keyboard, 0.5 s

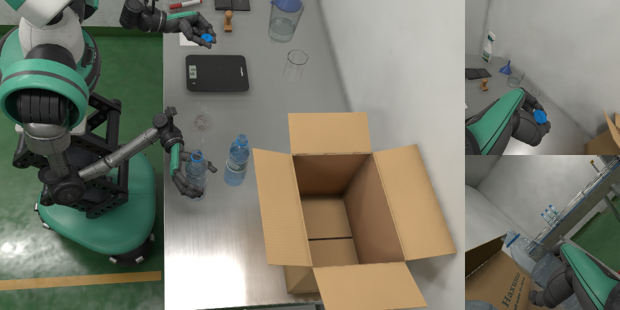R 28 1005 530, 89 6 -45, -45 -7 -89, 60, tips 15 9 124, 21 84 125, 4 84 125, -12 85 122, -28 87 109. L 22 821 863, 77 41 -49, -54 0 -84, 2, tips 17 -35 122, 17 -57 123, 6 -47 62, -10 -43 55, -22 -42 51. Camera 1126, 9 85 52, 99 -10 0

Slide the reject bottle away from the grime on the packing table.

R> a3 w5 z21 thumb 0 -12 0 index 0 13 0 middle 0 13 0 ring 0 13 0 little 0 11 -4 L> x2
